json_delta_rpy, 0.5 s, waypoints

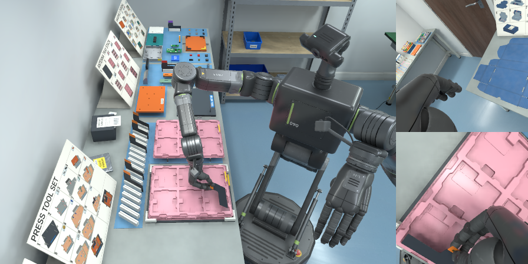R 397 -236 92, -42 63 -66, 38 -54 -75, 0, tips 15 41 124, 24 52 126, 6 52 125, -10 42 56, -22 42 51. L 607 165 487, 0 0 -100, -100 0 0, 96, tips 15 12 123, 21 -106 124, 4 -106 125, -13 -107 122, -28 -104 102. Base. Camera 1109 106 1095, -64 -37 -67, -53 85 4

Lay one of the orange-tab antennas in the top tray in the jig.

{"right": {"position": {"x": 0.6, "y": 0.9, "z": -15.7}, "rotation": {"roll": -0.6, "pitch": -0.7, "yaw": 0.7}, "thumb": {"thumb_x": 1.0, "thumb_y": 11.8, "thumb_z": -4.8}, "index": {"index_x": -1.6, "index_y": -5.7, "index_z": -2.1}, "middle": {"middle_x": 0.1, "middle_y": -5.4, "middle_z": -2.3}, "ring": {"ring_x": -0.5, "ring_y": -0.5, "ring_z": 0.8}, "little": {"little_x": 0.6, "little_y": -0.8, "little_z": 0.3}}, "left": {"position": {"x": 0.0, "y": 0.1, "z": 0.1}}}
